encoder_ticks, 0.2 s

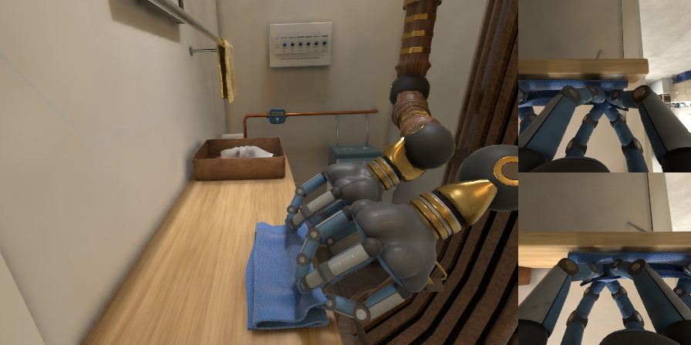R joints -16 0 -52 88 -53 -71 34, 477 180 902, 81 0 -59, 41 71 57, 8, tips 0 -15 176, 13 -2 175, 0 13 175, -11 3 174. L joints -39 -43 23 114 -17 -25 -4, 475 333 903, 81 0 -59, -42 71 -57, 9, tips 0 16 176, 15 3 176, -1 -13 175, -11 -2 174. Torso joints 597. Base. Camera 534 632 1202, 3 -93 -36, -100 -2 -3
1870,2046,1451,3045,1446,1240,2432,8,0,-15,176,13,-2,175,0,13,175,-11,3,174,1604,1555,2315,3346,1849,1762,2008,9,0,16,176,15,3,176,-1,-13,175,-11,-2,174,597,0,0,2048

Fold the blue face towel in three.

1871,2043,1453,3049,1444,1241,2429,8,0,-17,177,16,0,176,0,16,177,-16,0,176,1604,1555,2315,3348,1849,1761,2008,9,0,18,176,16,0,176,0,-16,176,-16,0,176,597,0,0,2048
